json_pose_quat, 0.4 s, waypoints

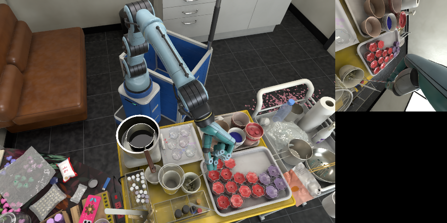R 677 688 1073, 73 34 -59, -63 67 -39, 0, tips 19 47 148, 20 60 149, 7 54 74, -12 51 67, -26 50 61. Camera 979 689 1784, -48 -29 -83, -53 85 0
{"arm": {"position": [0.677, 0.688, 1.073], "rotation": [0.450, -0.403, 0.797, -0.017], "gripper": 0.000, "thumb": [0.019, 0.047, 0.148], "index": [0.020, 0.060, 0.149], "middle": [0.007, 0.054, 0.074], "ring": [-0.012, 0.051, 0.067], "little": [-0.026, 0.050, 0.061]}}

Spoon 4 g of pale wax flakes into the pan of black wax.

{"arm": {"position": [0.710, 0.656, 1.073], "rotation": [0.410, -0.358, 0.833, 0.095], "thumb": [0.021, 0.064, 0.141], "index": [0.022, 0.048, 0.145], "middle": [0.007, 0.053, 0.075], "ring": [-0.012, 0.051, 0.066]}}
